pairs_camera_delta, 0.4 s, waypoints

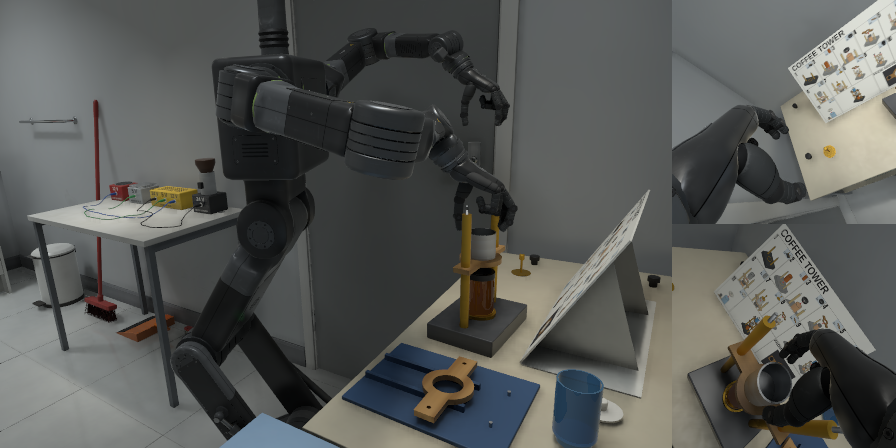R 295 0 958, 5 96 27, 99 -1 -15, 68, tips 15 5 125, 24 88 125, 7 88 126, -10 40 66, -21 39 60. L 385 -273 1244, 5 96 26, -86 -9 50, 70, tips 15 -4 124, 24 -89 126, 6 -90 126, -10 -40 66, -22 -39 59. Base. Camera 503, -5 -96 -27

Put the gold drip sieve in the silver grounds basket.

R: position x=+0 y=-15 z=-4 rotation rx=+0.0 ry=+0.0 rz=+0.1 grip=-7 thumb thumb_x=+0 thumb_y=+4 thumb_z=+0 index index_x=+0 index_y=-5 index_z=+0 middle middle_x=-1 middle_y=-6 middle_z=+0 ring ring_x=+0 ring_y=+0 ring_z=-1 little little_x=+0 little_y=+0 little_z=+0 | L: position x=+0 y=+0 z=+0 grip=+1 thumb thumb_x=+0 thumb_y=+0 thumb_z=+0 index index_x=+0 index_y=+0 index_z=+0 middle middle_x=+0 middle_y=+0 middle_z=+0 ring ring_x=+0 ring_y=+0 ring_z=-1 little little_x=+0 little_y=+0 little_z=+0 | base forward=+0 left=+0 turn_left=+0.0
